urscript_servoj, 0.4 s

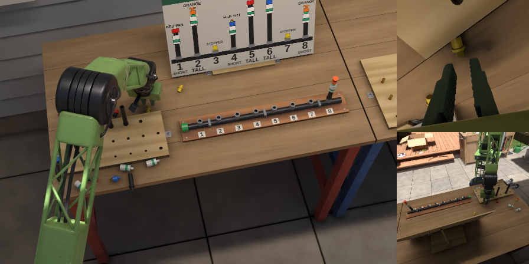R joints -14 51 92 1 28 -4, 954 224 26, 16 5 -99, -29 96 0, 21. Torso joints 641. Base. Camera 64 -457 1736, 44 24 -87, 46 -89 -1
servoj([-0.2439, 0.8834, 1.6010, 0.0178, 0.4866, -0.0680])
rq_move(205)
set_torso([0.641])
set_base([0.000, 0.000, 0.0000])

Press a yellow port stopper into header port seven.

servoj([-0.2433, 0.9134, 1.6123, 0.0200, 0.4374, -0.0637])
